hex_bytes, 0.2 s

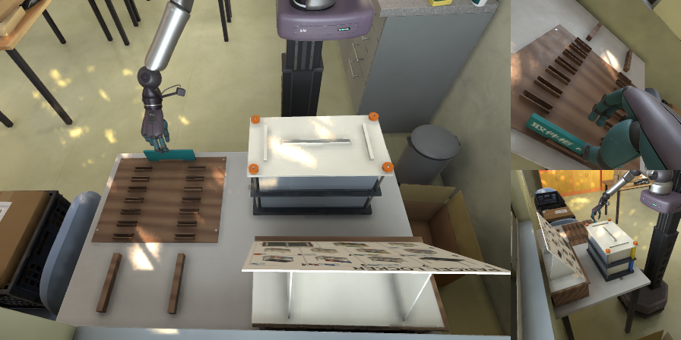R -376 811 698, 0 100 0, -4 0 -100, 32, tips 15 23 124, 24 70 125, 6 70 125, -10 40 66, -21 39 59. Base. Camera 917, -5 82 57, 100 6 0

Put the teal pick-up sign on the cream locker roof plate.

7C67DA86D800800800A92800800800800800800800800800800800800800800800800800800
